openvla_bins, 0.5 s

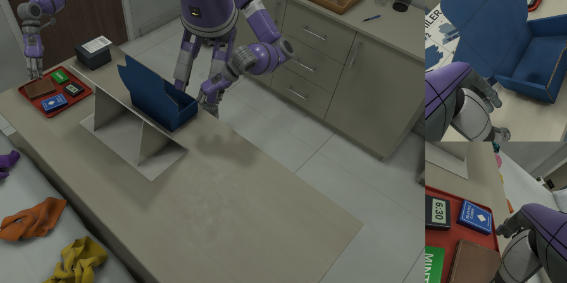R -711 -301 1544, -19 68 71, 25 73 -64, 96, tips 15 -12 123, 21 100 126, 4 105 125, -13 106 121. L -6 -147 1396, -3 64 77, 97 -15 17, 32, tips 15 -23 124, 21 -70 125, 4 -71 125, -13 -71 122. Base. Camera 1121, 3 -64 -77

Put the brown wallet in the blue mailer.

117 154 134 129 78 92 255 128 128 128 128 128 128 128 128 128 128 128 128 128 128 128 128 128 128 86 128 128 128 128 128 128 128 128 128 128 128 128 128 128 128
